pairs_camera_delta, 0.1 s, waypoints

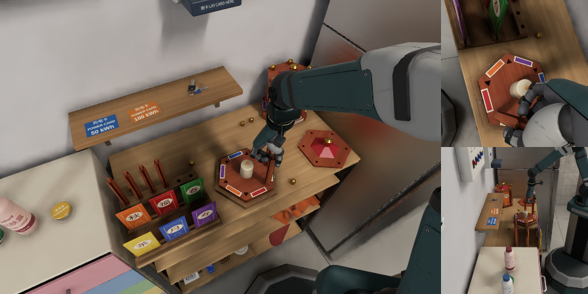R 157 44 673, 51 73 47, -67 -1 75, 5, tips 18 51 119, 23 73 96, 4 69 103. Base. Camera 730, -1 -60 -80

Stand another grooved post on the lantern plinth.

position x=+0 y=+5 z=+7 rotation rx=+0.1 ry=+0.6 rz=+0.8 grip=-5 thumb thumb_x=+1 thumb_y=+14 thumb_z=-8 index index_x=+0 index_y=-3 index_z=+1 middle middle_x=+0 middle_y=-1 middle_z=+0 | base forward=+0 left=+0 turn_left=+0.0
